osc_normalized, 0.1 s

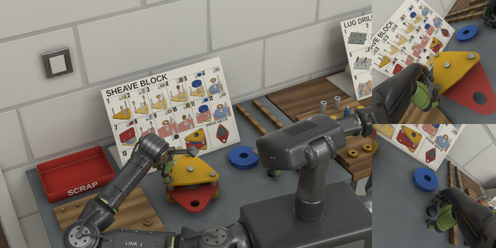R 426 -98 20, -1 0 -100, 100 -6 -1, 46, tips 15 16 124, 21 78 125, 4 77 125, -12 77 122, -28 80 109. L 424 239 95, -1 0 -100, -94 35 0, 10, tips 17 -29 107, 18 -65 108, 6 -43 75, -10 -40 66, -22 -39 60. Base. Camera -752 471 1178, 78 -19 -60, -28 -96 -5

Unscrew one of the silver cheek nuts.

[0.000, 0.022, 0.073, 0.000, 0.000, 0.000, 0.04, 0.000, 0.000, 0.000, 0.000, 0.000, 0.000, 0.000, 0.000, 0.000, 0.000, 0.000, 0.000, 0.000, 0.000, 0.000, 0.000, 0.000, 0.000, 0.000, 0.000, 0.000, 0.79, 0.000, 0.000, 0.000, 0.000, 0.000, 0.000, 0.000, 0.000, 0.000, 0.000, 0.000, 0.000, 0.000, 0.000, 0.000, 0.000, 0.000, 0.000]
